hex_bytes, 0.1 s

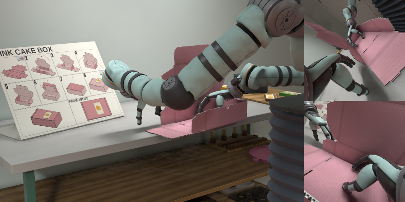R 184 368 1559, -42 86 -29, -68 -9 73, 48, tips 14 9 104, 18 69 106, 4 70 105. L -14 351 1490, 9 97 21, -73 21 -65, 71, tips 12 3 104, 17 -81 105, 3 -81 105. Base. Camera 385, 0 20 98, 100 2 0

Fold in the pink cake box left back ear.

80080080080080080063C8008008008008008008008008008008008008008008001F8800800800800800800800800800800800800
